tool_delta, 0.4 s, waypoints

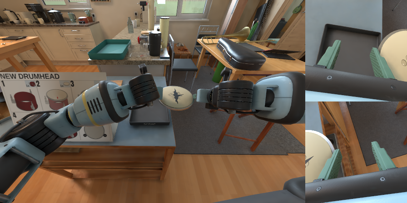R 229 312 353, 10 67 73, 99 -1 -13, 60. L -15 313 379, 4 68 74, 100 2 -6, 59. Base. Head -8 44. Camera 455, 0 69 72, 100 0 0

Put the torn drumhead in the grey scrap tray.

R511477520512500489503 L488481495512500489503 B500500500 E499500
